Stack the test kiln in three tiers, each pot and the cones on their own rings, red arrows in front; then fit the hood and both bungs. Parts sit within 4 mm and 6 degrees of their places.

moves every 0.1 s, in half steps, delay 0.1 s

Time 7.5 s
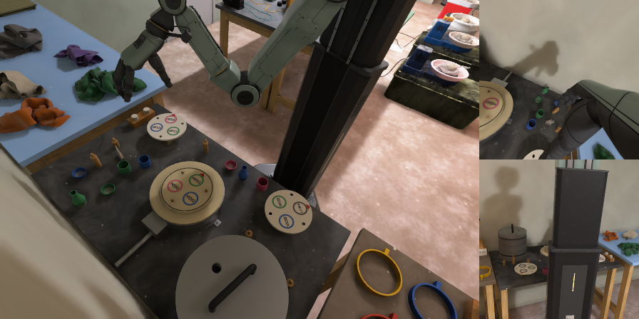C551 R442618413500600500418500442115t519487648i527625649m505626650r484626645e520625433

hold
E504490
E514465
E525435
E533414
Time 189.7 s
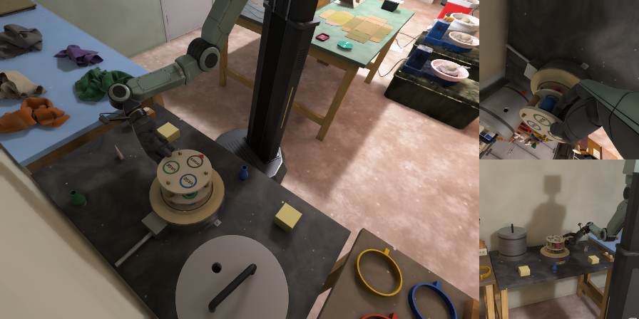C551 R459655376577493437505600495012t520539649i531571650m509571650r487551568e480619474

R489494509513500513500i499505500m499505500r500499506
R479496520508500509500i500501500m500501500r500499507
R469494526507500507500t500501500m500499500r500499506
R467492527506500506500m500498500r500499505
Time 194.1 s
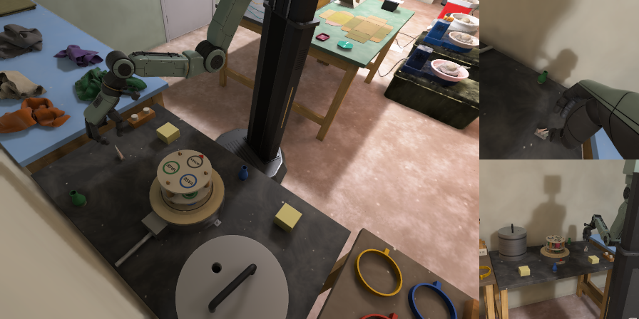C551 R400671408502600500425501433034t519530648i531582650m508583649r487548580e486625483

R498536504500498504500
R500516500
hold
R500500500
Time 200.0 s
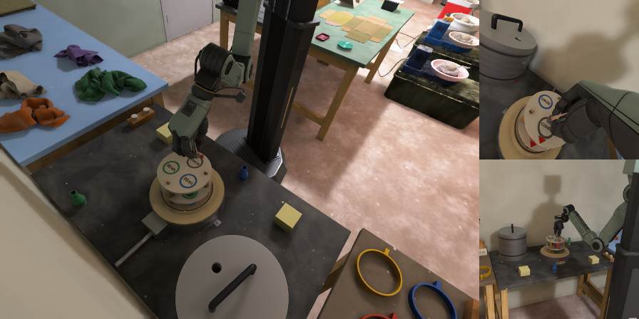C551 R481640372500600500438501422012t520541648i530572649m507571649r486552568e514627469

hold
hold
hold
R500510500
R500522500
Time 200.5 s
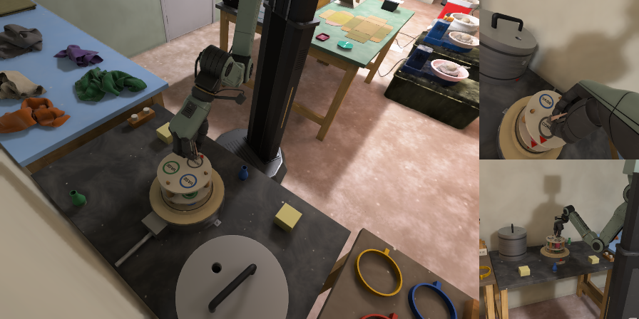C551 R481641372500600500438500422012t520541648i530572649m507571649r486552568e514628470

R500528500
R500526500
R500518500498500501500t500506498m500498499
R500512500t500505499m500498500
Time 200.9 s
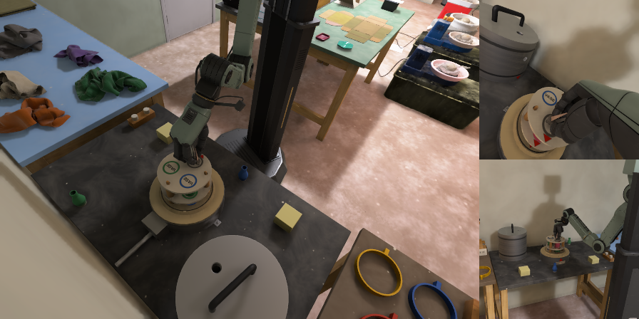C551 R481647372500600500438500422012t520541648i530572649m507571649r486552568e515629472

R500508500t500502500i500499500m500499500
Rt500499500i500501500m500500499
Rm500501500
Rt500499500i500501500m500501500
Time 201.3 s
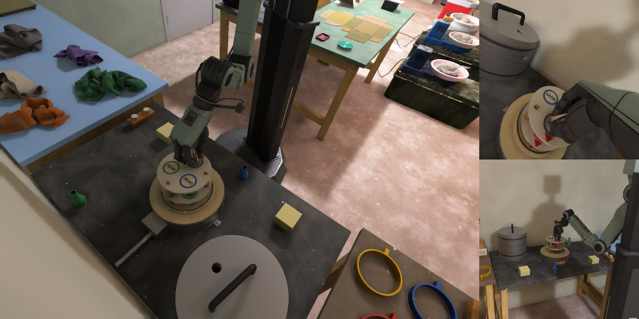C551 R481648371500600500438500422014t520540649i530573649m508572649r486552568e515629473

Rt500499500i500502500m500501500
Rt500497500i500503500m500503500
Rt500494500i500505500m500506500r500499503
Rr500499506
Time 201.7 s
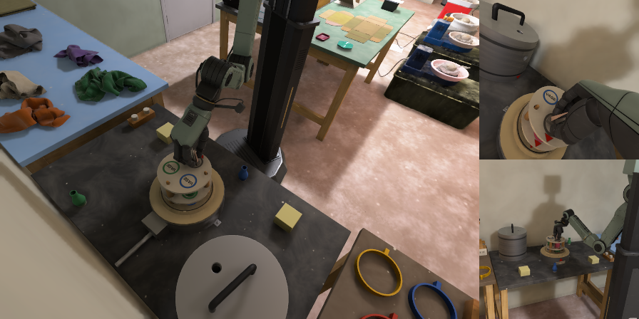C551 R481648371500600500438500422021t520536649i530577649m508576649r486552569e515629473

Rt500496500r500499506
Rm500502501r501499506
R501498502r501498505
R501484502r500498505
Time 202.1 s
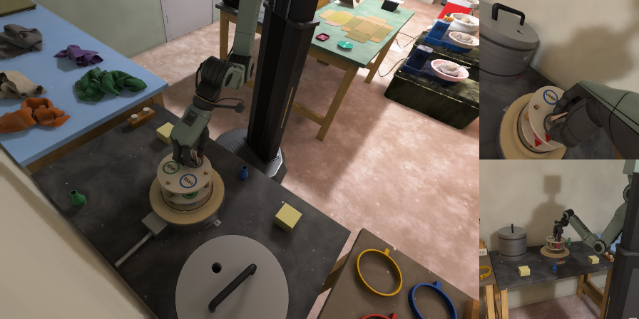C551 R481648372500600500438500422027t520533649i530579650m508579650r487550577e515629473

R500466500i501501500r500499503
R500442500
R501426502t500498500i500502500m501502500
R509422504502498499500t500495500i500505500m501505500
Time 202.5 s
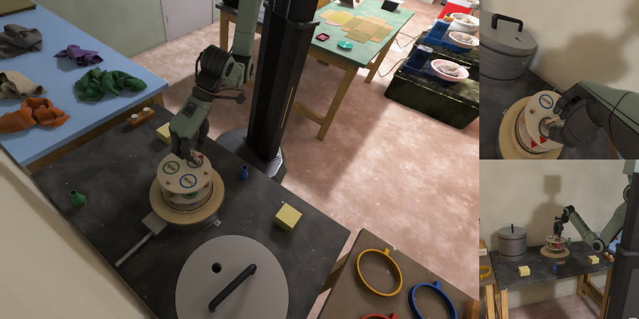C551 R482636372500600499438499422029t520532649i531580650m508580650r487549580e514627468

R519428507502496499500t500493500i500507501m500507500
R529448513501494502500
R541474517501492502500i500502500
R555502525502490499500
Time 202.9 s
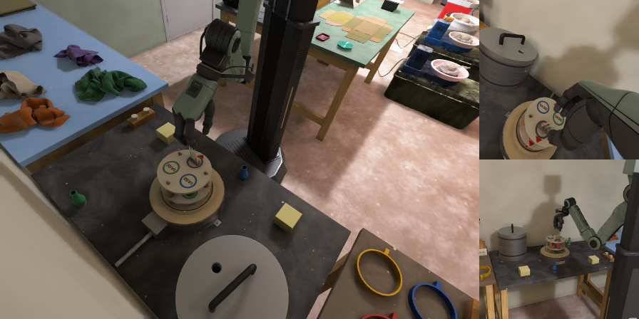C551 R488624374499600500441499419042t519526649i531587650m508587650r487549580e515625464

R565526530502488499500
R568544531500488500500
R571554532500488500500
R571558532499488498500
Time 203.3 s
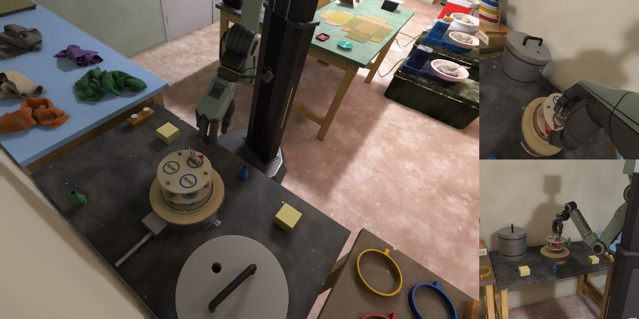C551 R503633381499600500449499414042t519526649i531586650m508587650r487549580e521631476

R571560532501488497500
R565566530502488499500
R558572526500488500500
R547582520499490498500
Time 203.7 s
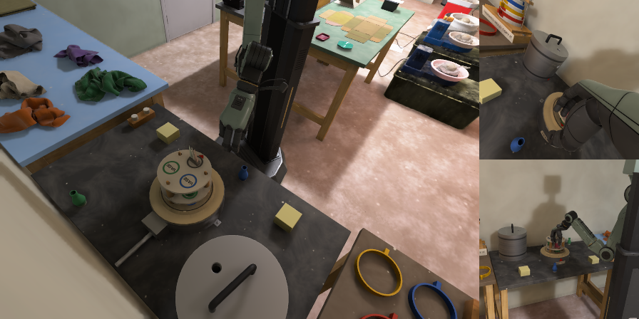C551 R518648388499600500457499410042t519526649i531586650m508587650r487549580e525635490

R536586518501494497500
R523584511499496498500
R513576506
R507556503500498500500
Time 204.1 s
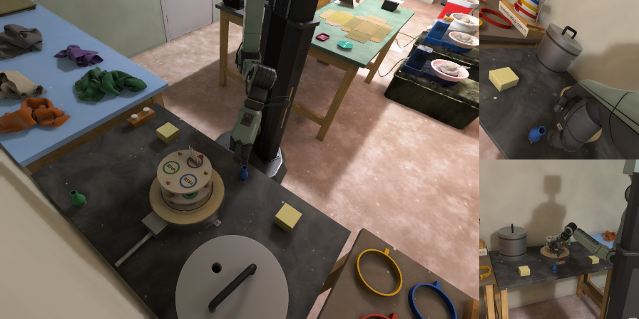C551 R524666391500600500460500408042t519525649i531586650m508587650r487549580e525637501

R501534502
R500516500
hold
hold
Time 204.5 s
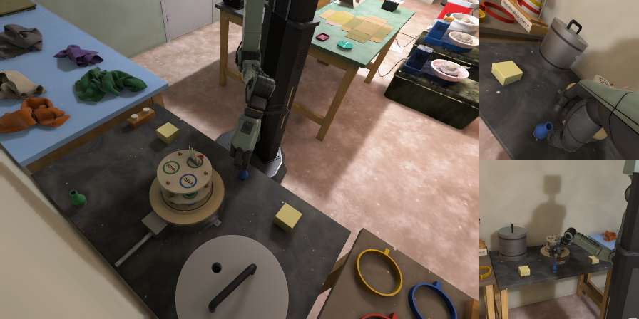C551 R524671391500600500461500408042t519525649i531586650m508587650r487549580e525637503

hold
hold
R498512501t500504500i500497500m500496500
R498526501t500503500i500499500m500498500
R500538500t500507499i500497500m500497499r500500498
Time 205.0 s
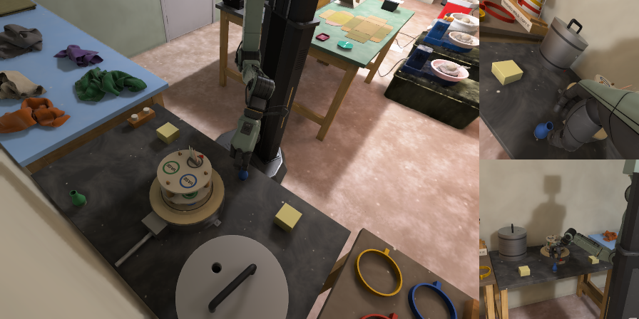C551 R524674391500600500461500408038t520528649i531585650m508585650r487549580e525637504

R499542498t500502500m500498500r500499500
R500536500t500501500i500499500m500498500r500499500
R500524500t500503499i500498499m500497499r500501498
R500512500t500501500i500497500m500498500r500501501
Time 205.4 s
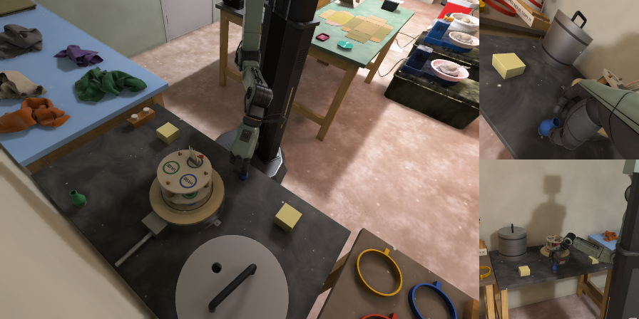C551 R524681391500600500461500408032t520531648i531582650m508582650r487548579e525637505

R500504500t500503500i500496500m500496500r500500501
Rt500502501m500496501
Rt500503500i500496500m500495500
Rt500503500i500496500m500495500
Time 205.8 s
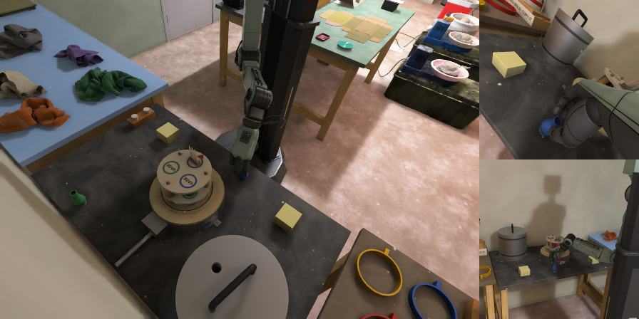C551 R524682391500600500461500408024t520534649i531578650m508577650r487548580e525637505

Rt500504500i500496500m500495500
Ri500496500m500495500
Rt500503500i500496500m500495500
Rt499499500i500496500m500500499
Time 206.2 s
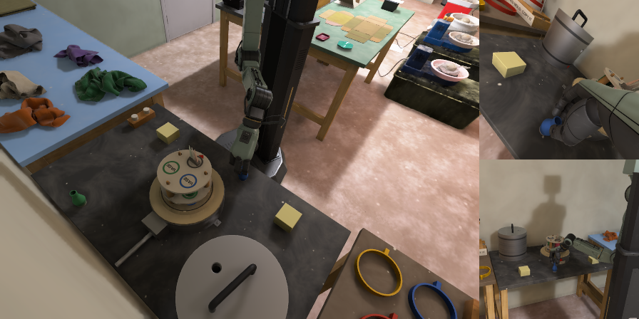C551 R524682391500600500461500408016t520537649i531573650m508572650r487548580e525637505

Ri500496500m500501499
Ri500495500
Rt500502500i499500500
Rt501506499i499500500m500498500r500500498
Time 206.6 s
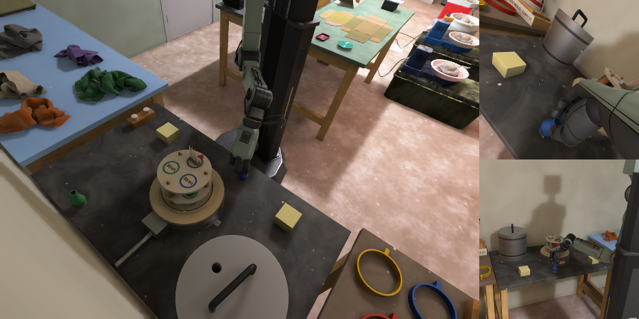C551 R524682391500600500461500408017t519536649i531569650m508573649r487548580e525637505

Rr500500497
Ri500498499r500500496
Ri500497499m500497499
Rt500505499i500497499r500501497
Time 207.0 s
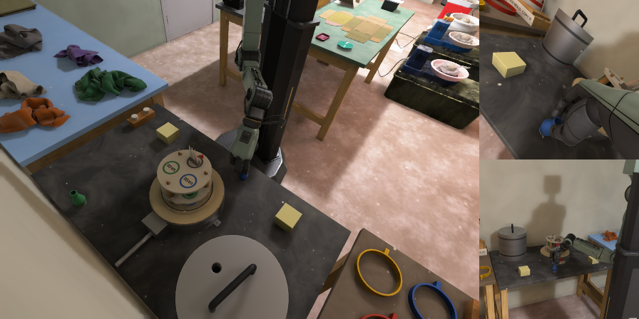C551 R524682391500600500461500408015t520537649i531570650m508572650r487548575e525637505

Rr500501497
Rt500506499r500501497
R500498500
R500482500
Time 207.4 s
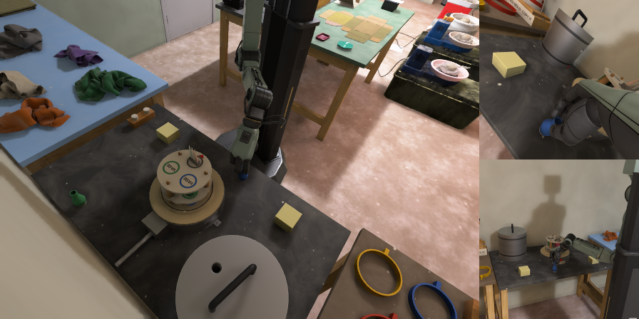C551 R524682391500600500461500408014t520538649i531570650m508572650r487550572e525637505

R499460498
R497434495500502500500
R495414489
R491404477500502500500i499497499m500497499r500501499
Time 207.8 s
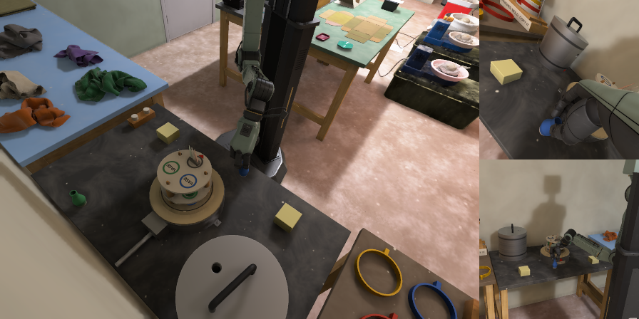C551 R523668389500600499460499408014t520538649i531570650m508572650r487550572e525637501

R486402466502504499500t500507498m500496499r500501498
R482406455502506499500t500508498i499496499m500496498r500501497
R474412446500506500500
R467420438500508500500r500501498
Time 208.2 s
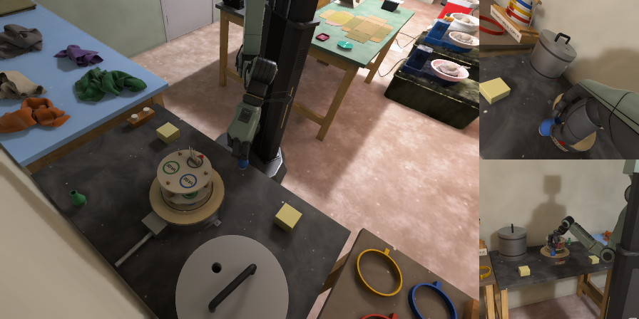C551 R519647380500600499457499410014t520538649i531570650m508572650r487551569e525633484

R462426434501510502500t500505499i500497499m500497499
R452432433501510502500r500500501
R443440437500510500500i500498499r500499502
R431442444500512500500
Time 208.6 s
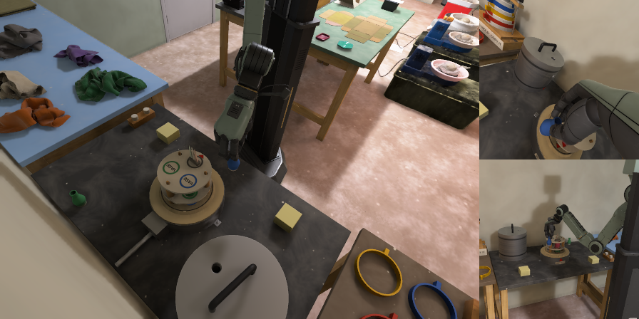C551 R509632365500600500450500413014t520538649i531570650m508572650r487551569e522625463

R424444453500512500500t500506498i499498499
R419446460498510501500t500507498i499497499
R417450468498510501500t500506498
R424464479498510501500
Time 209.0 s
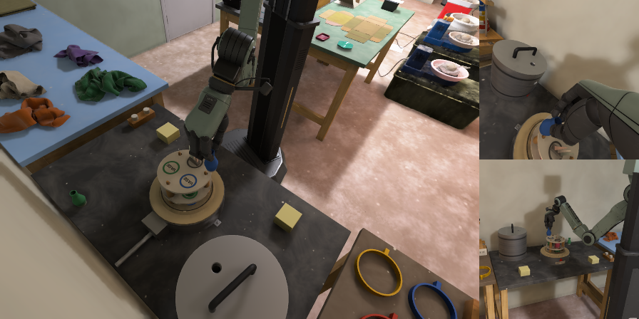C551 R491621356500600501443501418014t520538649i531570650m508572650r487551570e515616450

R434484484498508501500t500505499i500498500
R452512490498506501500
R468536494498504501500
R484540496
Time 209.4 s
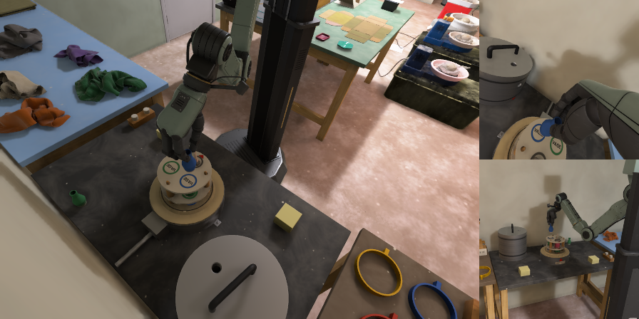C551 R479622353500600500439500421014t520538649i531570650m508572650r487551570e510614449

R495534499
R500520500
hold
hold
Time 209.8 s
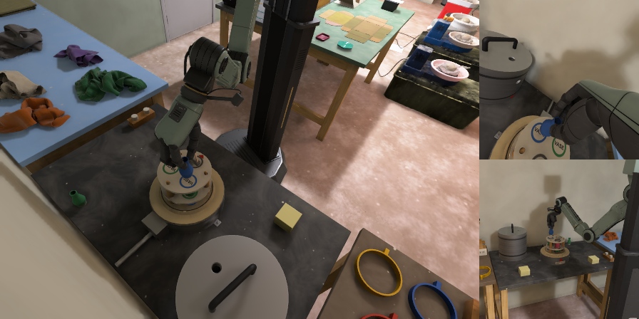C551 R479627353500600500439500421014t520538649i531570650m508572650r487551570e510615451

hold
hold
R500510500
R501522497500502500500
R501528497
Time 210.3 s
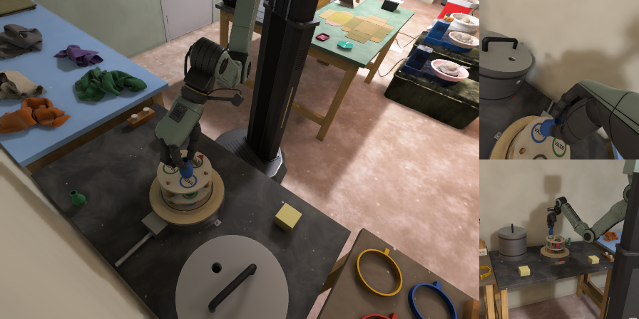C551 R479629353500600500438500421014t520538649i531570650m508572650r487551570e510616451

R500526500
R498518501
R498510501t500504499m500498499
R500506500t500501500i500499500m500499500
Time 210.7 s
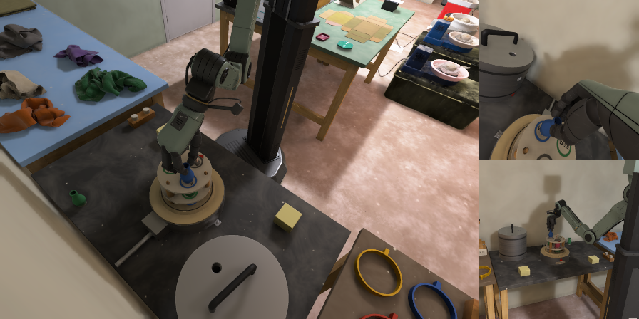C551 R479634353500600500438500422014t520538649i531570650m508572650r487551570e511617453

R500504500t500499500i500501500m500501500
hold
Rt500499500i500501500m500501500
Rt500499500i500502500m500501500
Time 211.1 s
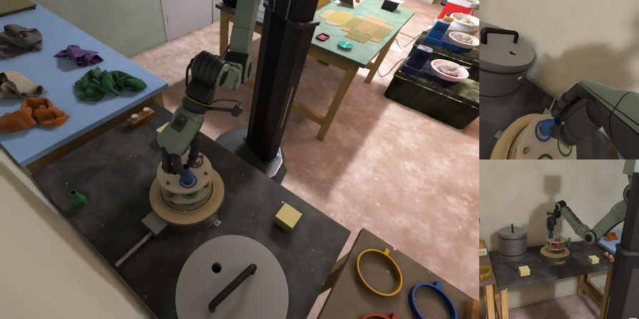C551 R479635352500600500438500422017t519536649i531571650m508573650r487551570e511618453

Rt500497500i500503500m500503500
Rt500494500i500508500m500507500r500499503
Rt500493500i500510500m500508500r500499506
Rt500496500m500506500r500499506
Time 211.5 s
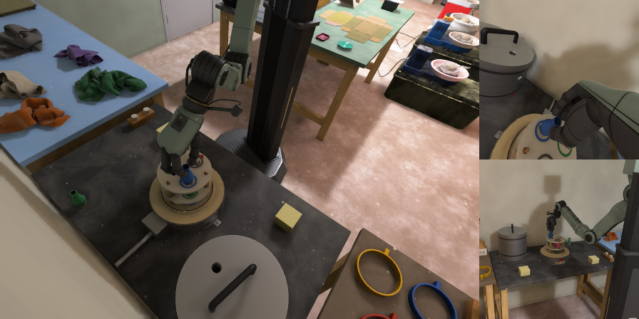C551 R479634353500600499438500422030t519530649i531579650m508580650r487550573e511618453

Rt500499500r500499506
R501496502
R499482503
R495468503r500500501
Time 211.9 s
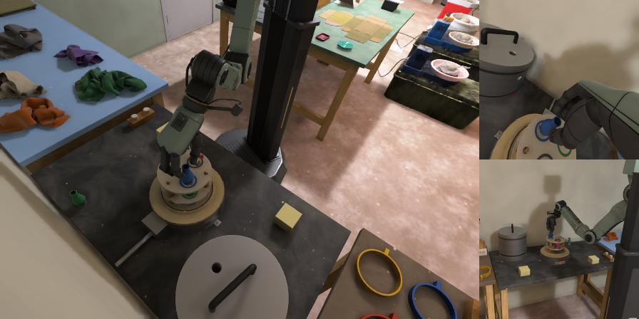C551 R479633353500600499438499422034t519529649i531583650m508583650r487549579e511617453

R482464509502504499500
R470468516502508499500
R453488526500514500500
R436510537500518500500
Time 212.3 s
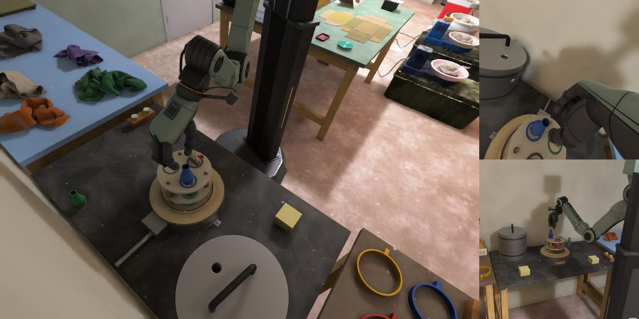C551 R472627356500600500433500426034t519529649i531583650m508583650r487549579e508616452

R424524544500522500500
R414528548501524502500
R413532549501524502500
R415532549500524500500
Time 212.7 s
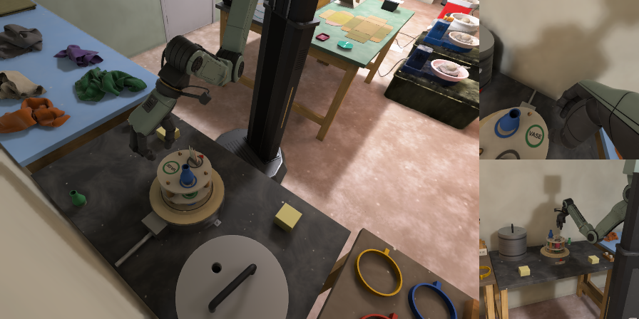C551 R454633367500600500421500439034t519529649i531583650m508583650r487549579e502619458

R414530548500524500500
R414532548501524502500
R419534547501522502500
R426536543501520502500
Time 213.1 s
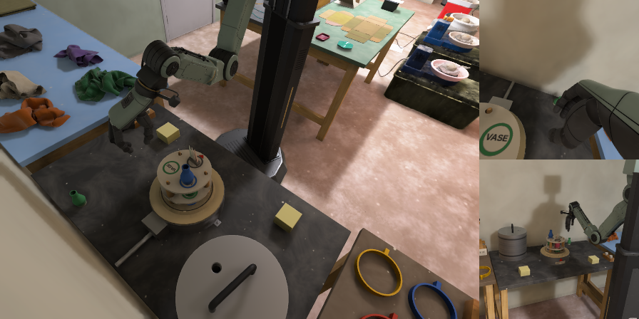C551 R435640377500600500411500454034t519529649i531583650m508583650r487549579e497620463

R443546533501516502500
R463554520498512501500
R483548510
R495536503501502502500
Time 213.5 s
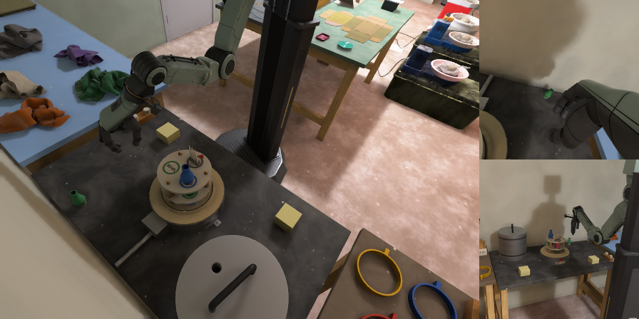C551 R425651383501600500407500462034t519529649i531583650m508583650r487549579e495622467

R500518500
hold
hold
hold
hold
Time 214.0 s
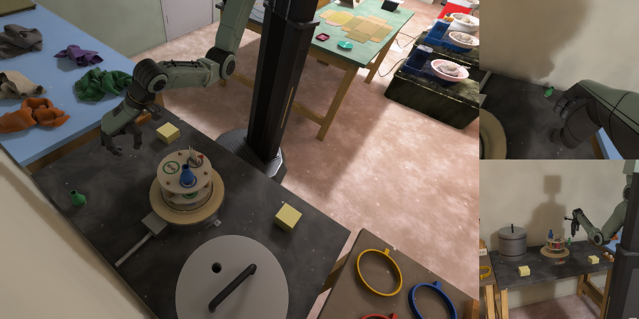C551 R425653383500600500407500462034t519529649i531583650m508583650r487549579e496622467

hold
hold
R499498498
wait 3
B503500504
